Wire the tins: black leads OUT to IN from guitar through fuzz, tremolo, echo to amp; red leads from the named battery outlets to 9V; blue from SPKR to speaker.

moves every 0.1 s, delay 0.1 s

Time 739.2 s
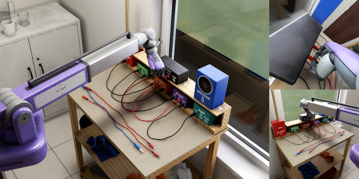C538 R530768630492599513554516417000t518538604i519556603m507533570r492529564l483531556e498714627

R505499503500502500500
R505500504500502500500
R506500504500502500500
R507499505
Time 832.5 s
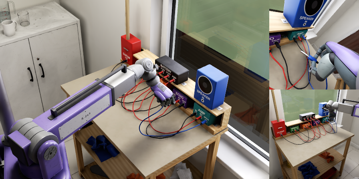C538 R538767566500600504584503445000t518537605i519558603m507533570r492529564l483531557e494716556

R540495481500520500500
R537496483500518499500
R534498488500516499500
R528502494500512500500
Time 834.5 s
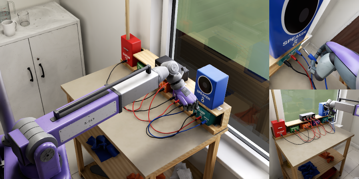C538 R565769562507599512572503430000t521537604i519558605m507533570r492529564l483531557e520718557

R502501500504493497500
R501500500
hold
hold
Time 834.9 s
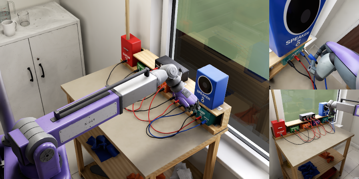C538 R566769563509598517577504436000t521537604i519558605m507533570r492529564l483531557e518720553

hold
R502498501497502504500
R505497503495503508500
R508497504495503508500
R507497503496502506500t499524480i505478482
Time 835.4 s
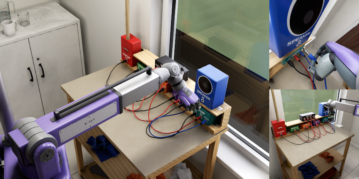C538 R567769564505599513575505435000t521537604i519558605m507533570r492529564l483531557e522718556

R506498503
R505498503
R505499503
R504498503
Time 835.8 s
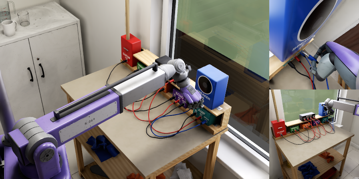C538 R569769565499600509574507433000t517538604i519559605m507533570r492529564l483531557e527717560

hold
R501498500
R500499499
hold
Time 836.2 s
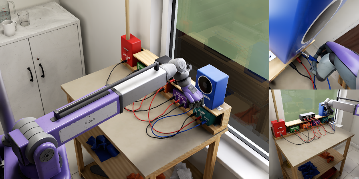C538 R571769566500600510574507433000t516538604i519559605m507533570r492529564l483531557e529717561

hold
R497499497
R494498495
R490498492
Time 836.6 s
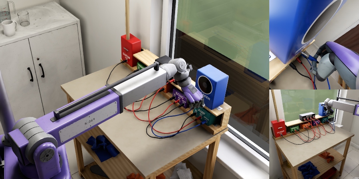C538 R571769566500600510574507433000t516538604i519559605m507533570r492529564l483531557e528717561

R489497491
R489497492
R491497493
hold
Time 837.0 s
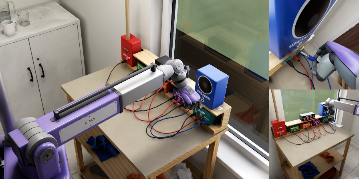C538 R567768563500600510574507433000t516538604i519559605m507533570r492529564l483531557e525717558

R498499497
hold
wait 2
R498498498500503500500
R497498497500506499500
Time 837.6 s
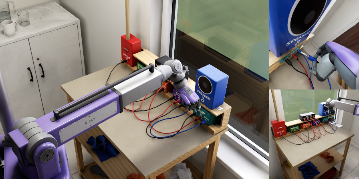C538 R565768562500600510574507433000t516538604i519559605m507533570r492529564l483531557e523717557

R495498496499510499500
R493499496499513499500
R492498495499515499500
R492498495499514498500
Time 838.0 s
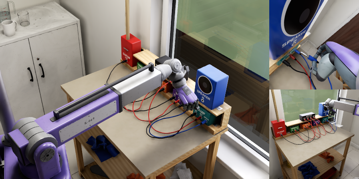C538 R564768561502600509565505424000t516538604i519559605m507533570r492529564l483531557e523717559

R494498496499511499500
R496499497499508499500
hold
R499499499500501500500t506523480i505478481
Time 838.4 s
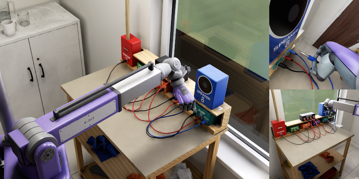C538 R562768560505600507551503414000t516538604i519559605m507533570r492529564l483531557e523717561

hold
hold
hold
hold
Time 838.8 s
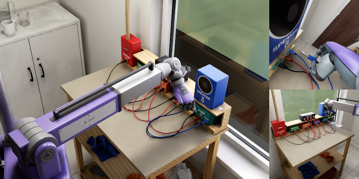C538 R562768560505600507551503414000t518538604i519558604m507533570r492529564l483531557e523717562

hold
R503499501500498501500
R508500504499495501500
R512500507499494501500
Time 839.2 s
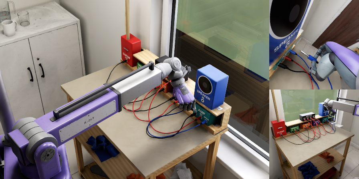C538 R562768561504600507552503415000t518538604i519558604m507533570r492529564l483531557e523717562

R514500508499495501500
R513500508500496500500
R511500507
R507499504500499500500
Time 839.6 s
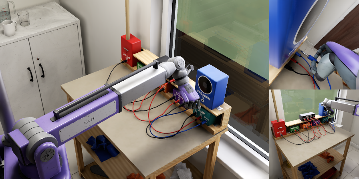C538 R568768564503600506558503418000t518538604i519558604m507533570r492529564l483531557e528718565

R506498503
R505498502
R504499502
R502499501
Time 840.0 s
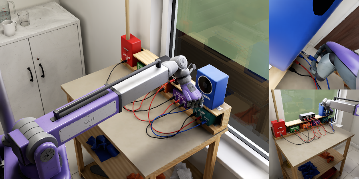C538 R571768566503600505558503419000t518538604i519558604m507533570r492529564l483531557e531718567

hold
hold
hold
hold
R502498501
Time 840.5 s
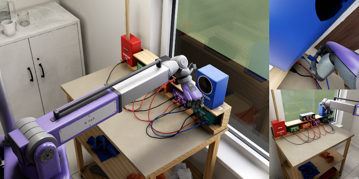C538 R571768567503600506558503419000t518538604i519558604m507533570r492529564l483531557e531718567

R506497503501500499500
R508497505501500498500
R508498505502500498500
R508499505502502498500
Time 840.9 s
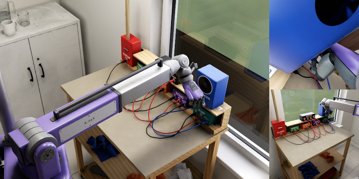C538 R573768568504600506558503419000t517538604i519558604m507533570r492529564l483531557e533717568

R508499505501504499500
R508498505500506499500
R509499506500506499500
R508499505500504500500
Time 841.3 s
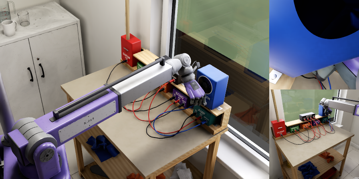C538 R576768570506600507553503415000t516538604i519559605m507533570r492529564l483531557e536718571

R507499503
R505499502
R505499502
hold
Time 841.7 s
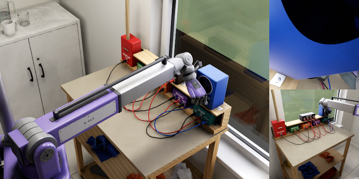C538 R577768571506600507551503414000t515538604i519559605m507533570r492529564l483531557e538718573

Rt506523481i506477480
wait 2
R503499501t503513491i503487491
R503499500500500500500t501500500i500501500r500500501
R502500500r500499500
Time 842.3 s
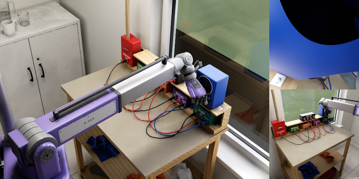C538 R577768571507600507551503414000t514538604i519559605m507533570r492529564l483531557e538718573

R501500499t501499500r500500499
R499500498t501499499i500500499r500500499
R497499496t501499499i500501500
R496498495t501495501i499504501m500500501r500500501l500500501
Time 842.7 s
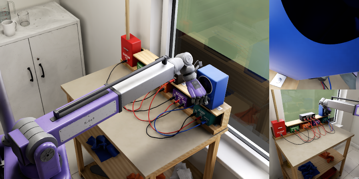C538 R577768571507600507551502414000t514536605i519561605m507533570r493529565l483531557e538718573

R494496494t502494500i499505501m500502505r499501506l500499505
R493493494t502494499i499503500m500501510r499501506l499501509
R492490494t502499499i500500499m500500510l500500506
R488485492t501498500i500502500m500502509r499501503
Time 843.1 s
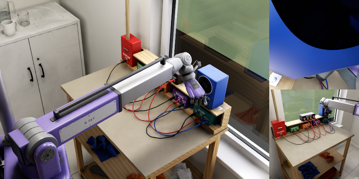C538 R575766570507600507551503414005t517529604i518565605m507534577r492530571l482531563e536717571

R483482488t500495500i499506500r500501503l500501502
R475479482t500492501i499509500m499503505r500501503l500501503
R469477476t499490502i499510500r500501503
R464476473t498489503i498511502r499501503l500501502
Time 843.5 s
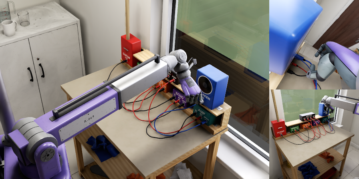C538 R567759564507600507551503414015t517524604i517572605m506536585r492531574l482531566e530711567

R462477472t498489506i498510507m500500502l500501502
R461477472t499491507i499507508m500500501r500500502l500501502
R461477471i499505506l500501502
R465479474
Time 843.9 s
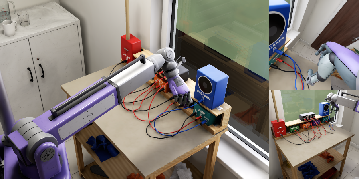C538 R552750553507600507551503414033t515511611i515583612m506536587r491532577l482532568e515703556

R470483477l500500502
R478487483
R485490488
R492494494
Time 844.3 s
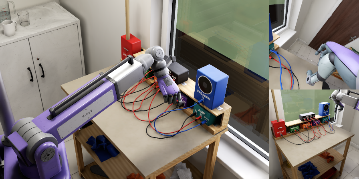C538 R541744545507600507551503414036t515510613i515585614m506536587r492531578l482532570e503698547

hold
hold
hold
hold
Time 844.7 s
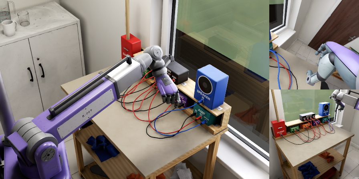C538 R540743544507600507551503414036t515510613i515585614m506536587r492531578l482532570e501697546

hold
hold
hold
hold
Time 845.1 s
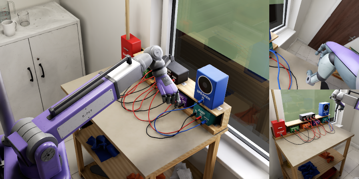C538 R540743544506600507551503414036t515510613i515585614m506536587r492531578l482532570e501697546

hold
hold
hold
hold
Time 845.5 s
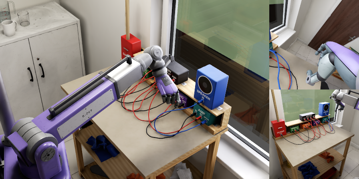C538 R540743544506600507551503414036t515510613i515585614m506536587r492531578l482532570e501697546

done
